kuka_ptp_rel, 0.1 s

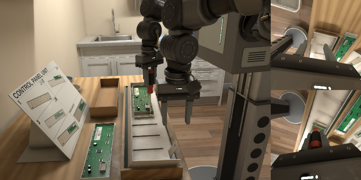R joints 119 -9 -115 106 -53 20 -92, 409 41 207, -1 1 -100, 89 46 -1, 28. L joints 119 52 -121 130 -74 9 66, 408 343 200, -1 1 -100, 99 -15 -1, 55. Torso joints 773. Base. Camera 609 842 516, -16 -91 -38, -98 18 -3

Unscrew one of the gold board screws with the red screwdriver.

R: PTP_REL {A1 -1.02, A2 0.37, A3 1.35, A4 -0.29, A5 -2.05, A6 -0.37, A7 12.01}
R: GRIP(0.0)
L: PTP_REL {A1 -0.02, A2 -0.07, A3 0.01, A4 -0.03, A5 0.01, A6 0.01, A7 0.03}
